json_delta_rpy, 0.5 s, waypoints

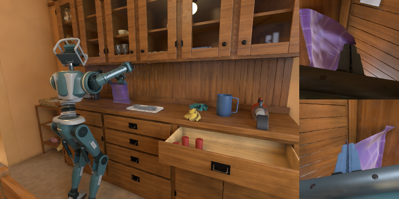R 574 -140 422, 79 -6 -61, -61 -22 -76, 2. L 595 98 420, 78 -6 -62, 62 -5 79, 2. Base. Camera -851 -1266 599, 85 50 -20, 50 -87 -3

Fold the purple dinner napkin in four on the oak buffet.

{"right": {"position": {"x": -42.5, "y": 2.6, "z": -19.6}, "rotation": {"roll": 1.0, "pitch": 8.5, "yaw": 0.1}, "grip": 0.03}, "left": {"position": {"x": -42.4, "y": 3.2, "z": -19.6}, "rotation": {"roll": 0.7, "pitch": 8.3, "yaw": 0.0}, "grip": 0.03}, "base": {"forward": 0.1, "left": 0.0, "turn_left": 0.0}}
